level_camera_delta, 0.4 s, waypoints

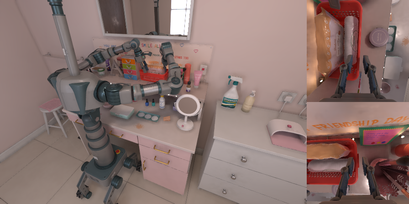R 102 454 1093, 9 93 36, 92 6 -39, 25. L -76 445 1095, 32 95 2, -38 15 -91, 29. Base. Camera 1507, -2 58 82, 100 3 0

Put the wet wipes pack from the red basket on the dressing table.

R503534513500500500500 L512532497500500500500
